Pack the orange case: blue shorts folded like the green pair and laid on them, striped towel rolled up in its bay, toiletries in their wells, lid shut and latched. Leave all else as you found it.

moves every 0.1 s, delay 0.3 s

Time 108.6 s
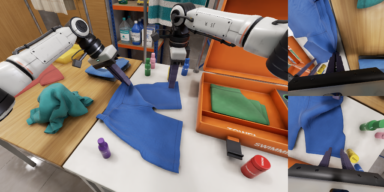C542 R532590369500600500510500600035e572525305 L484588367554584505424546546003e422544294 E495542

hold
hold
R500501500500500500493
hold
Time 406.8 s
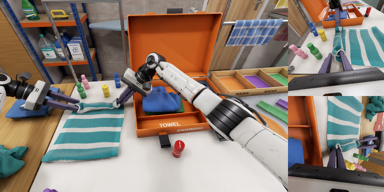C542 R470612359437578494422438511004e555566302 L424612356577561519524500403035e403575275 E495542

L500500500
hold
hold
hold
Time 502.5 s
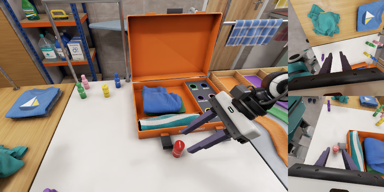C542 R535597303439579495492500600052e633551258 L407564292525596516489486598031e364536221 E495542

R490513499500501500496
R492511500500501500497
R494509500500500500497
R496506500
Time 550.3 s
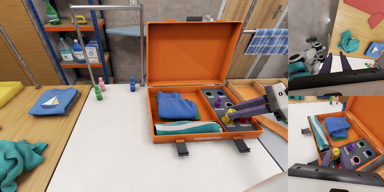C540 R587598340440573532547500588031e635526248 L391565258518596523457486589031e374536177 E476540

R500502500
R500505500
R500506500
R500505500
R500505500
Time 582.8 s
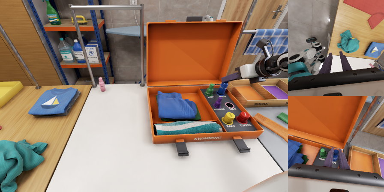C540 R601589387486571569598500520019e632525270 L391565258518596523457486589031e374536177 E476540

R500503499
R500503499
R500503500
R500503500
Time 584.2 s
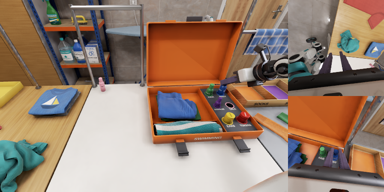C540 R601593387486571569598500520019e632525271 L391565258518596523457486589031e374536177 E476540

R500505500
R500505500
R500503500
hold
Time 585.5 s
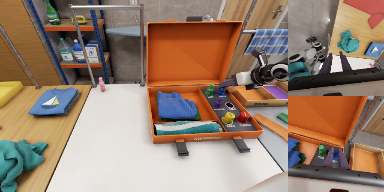C540 R601597387486571569598500520019e631526272 L391565258518596523457486589031e374536177 E476540

R500499499
R500497497
R501493494
R502489492
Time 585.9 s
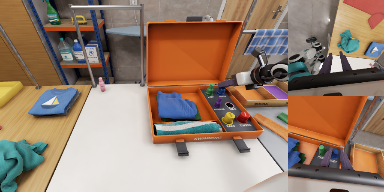C540 R601597387486571569598500520032e631526272 L391565258518596523457486589031e374536177 E476540

R503486490
R503485488
R502488490
R501494495
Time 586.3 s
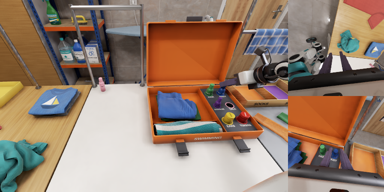C540 R602594385486571569598500520032e632524269 L391565258518596523457486589031e374536177 E476540

hold
hold
hold
R495489495
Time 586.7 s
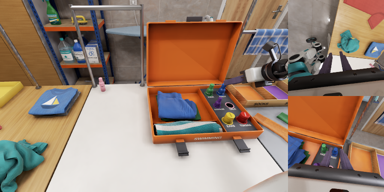C540 R603589381486571569598500520032e632520265 L391565258518596523457486589031e374536177 E476540

R490478489500500500503e501494487
R488478488
R485484490
R482491492500499500500
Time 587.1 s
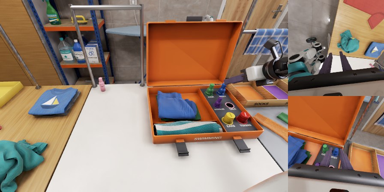C540 R601585379486571569598500520032e632519264 L391565258518596523457486589031e374536176 E476540

R479495494500498500500
R474497495500497500500
R470498495501497500500
R467498495501498500500
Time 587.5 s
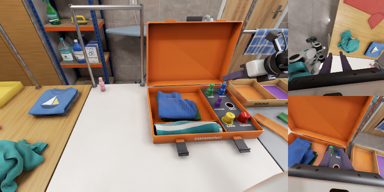C540 R594579375485571569598500521035e632517260 L391565258518596523457486589031e374536177 E476540

R466498495500498501500
R464498496500497501500
R462498497
R462499497500498500500
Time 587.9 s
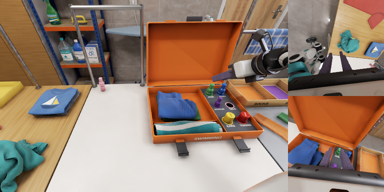C540 R580578373483570569597499525035e632518263 L391565258518596523457486589031e374537177 E476540

R462499497501497500500
R463499498501497501500
R464500498500497501500
R465500499500497500500
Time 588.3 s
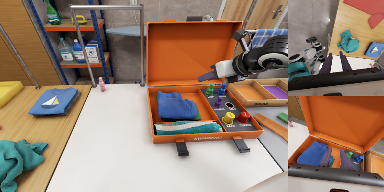C540 R564577371480570569596500528035e631525271 L391565258518596523457486589031e374536177 E476540

R465500499501497500500
R465500500501497501500
R465500501501497501503
R464501501501497500500
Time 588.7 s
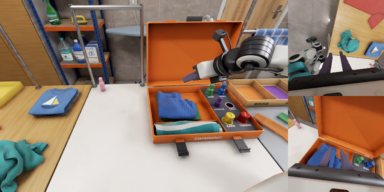C540 R547577370477569568595500532035e628536284 L391565258518596523457486589031e374536177 E476540

R464502501501497500500e474523527
R465502502500497500500e474517525
R465502502500497500500e473517523
R464502502501496500500
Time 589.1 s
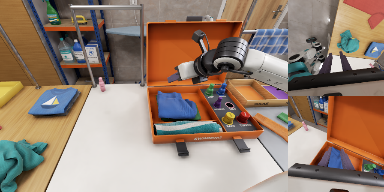C540 R531577371473568568593500537038e618550297 L391565258518596523457486589031e374537177 E476540

R465502503501497501500
R465502503501497501500
R465503503501497500500
R466502503501497500500
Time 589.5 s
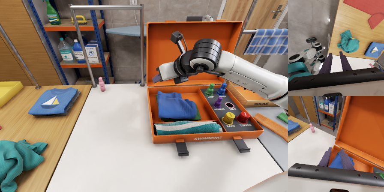C540 R515578372470568567591500542038e606558307 L391565258518596523457486589031e374536177 E476540

R466502504501496501500
R465502506501496501500
R464503507500497501500
R462502509501497501500
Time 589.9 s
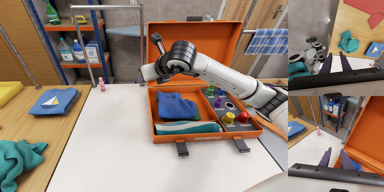C540 R500579373467567566589499546038e592562315 L391565258518596523457486589031e374536177 E476540

R461502511501496500500
R461503513501496501500
R462503515501497501500
R463503516501497501500
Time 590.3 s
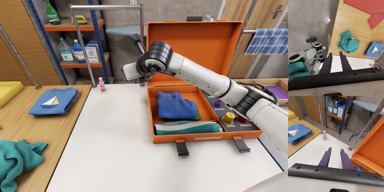C540 R486580376463566565587500550038e578565319 L391565258518596523457486589031e374536177 E476540

R465503516501496501500
R468504516501496501500
R471504516501497501500
R476505515501497501500
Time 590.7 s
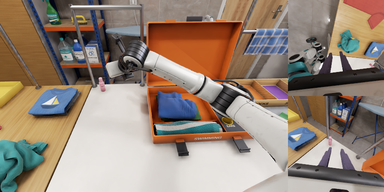C540 R466582384459566563584500555038e563564322 L391565258518596523457486589031e374536177 E476540

R480505513501497501500
R484506512501498501500
R487507511
R490508510
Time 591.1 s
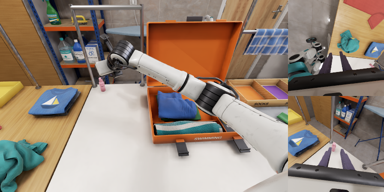C540 R454584391455565561581500559038e552563322 L391565258518596523457486589031e374536177 E476540

R491509509
R493510508
R495510507
R498507505
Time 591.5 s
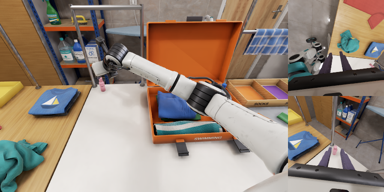C540 R448588395454564561580500560038e545562322 L391565258518596523457486589031e374536177 E476540

hold
hold
hold
hold
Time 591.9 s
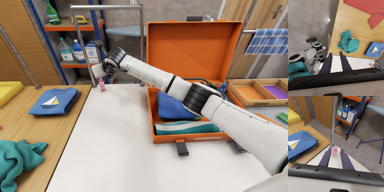C540 R446591398454564561580500560038e542562321 L391565258518596523457486589031e374536177 E476540

hold
R497505504
R493510509500500500497
R491511510
R492510509
R494509508
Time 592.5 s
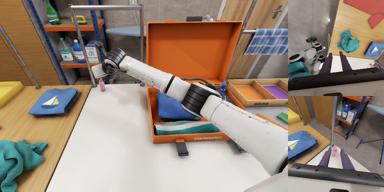C540 R446593399454564561580500560038e541562321 L391565258518596523457486589031e374536177 E476540

R494508507
R495506506
R496505505500500500496
R497503503
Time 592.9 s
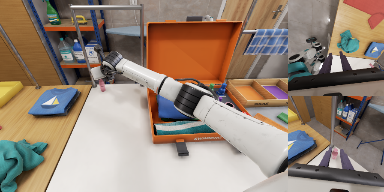C540 R442597403454564561580500560035e535562319 L391565258518596523457486589031e374536177 E476540

R499501502
R500500501
hold
R500500500500500500496
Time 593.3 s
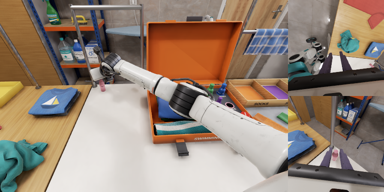C540 R441599405454564561580500560031e532561318 L391565258518596523457486589031e374536177 E476540

hold
R500500500500500500496
hold
R500500500500500500496
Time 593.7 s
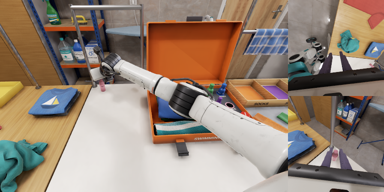C540 R441599405454564561580500560027e531560318 L391565258518596523457486589031e374536177 E476540

hold
R500500500500500500496
hold
hold
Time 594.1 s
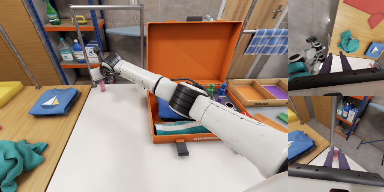C540 R441599405454564561580500560018e531560318 L391565258518596523457486589031e374536177 E476540

hold
R500500500500500500496
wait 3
R501495499
R502490498
R503487496
R505488494
R509487492500501500500
R513486489
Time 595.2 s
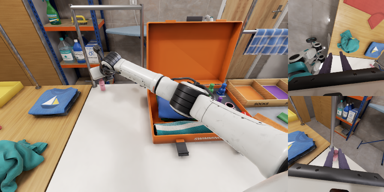C540 R441597405454564561580500560017e532560319 L391565258518596523457486589031e374536177 E476540

R517485484500502500500
R521485481
R525486479500501500500
R527487478499502500500
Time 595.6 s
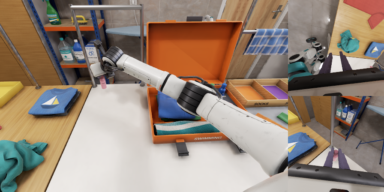C540 R444592402454564562581500559017e539561321 L391565258518596523457486589031e374536177 E476540

R528487479
R528489481499501499500
R528490483500502499500
R528491485
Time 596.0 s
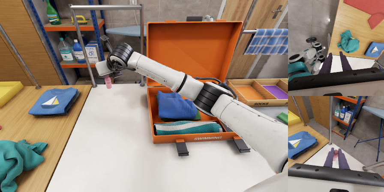C540 R456584392456564564582500557017e552563322 L391565258518596523457486589031e374536177 E476540

R529492486499501500500
R530492486499502500500
R531493486
R532493487499502500500
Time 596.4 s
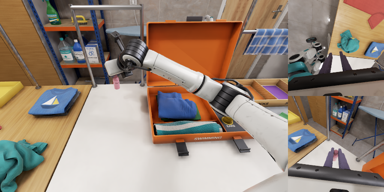C540 R468579384458564565584499555017e564564322 L391565258518596523457486589031e374536177 E476540

R533493488
R534494488500501499500
R534495489500502499500
R534495491
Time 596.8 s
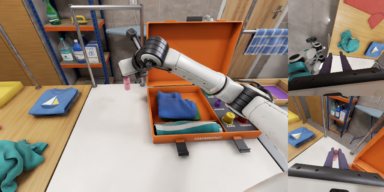C540 R482576378459564565585500553017e577563320 L391565258518596523457486589031e374536177 E476540

R534497492499501500500
R534497493499501500500
R533498494500502500500
R533499495500502500500
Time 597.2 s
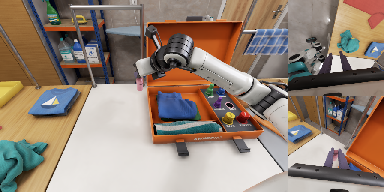C540 R497573373461564566586500551017e591561316 L391565258518596523457486589031e374536177 E476540

R534499495500502500500
R534499495
R534499495499501499500
R535499496499502499500
